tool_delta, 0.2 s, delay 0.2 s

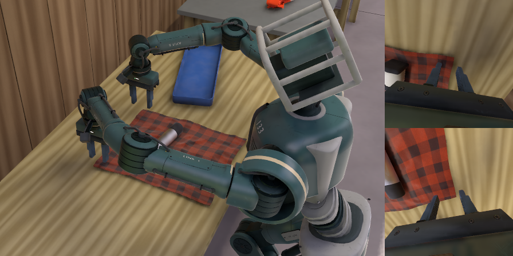R -148 1030 1443, 0 100 0, -90 0 43, 49. L -261 1059 1203, -1 100 -1, -91 -1 42, 36. Base. Camera 1093, 1 62 79, 100 -2 0

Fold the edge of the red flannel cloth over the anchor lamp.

R487513548500500499500 L499500518500500500500 B500500500
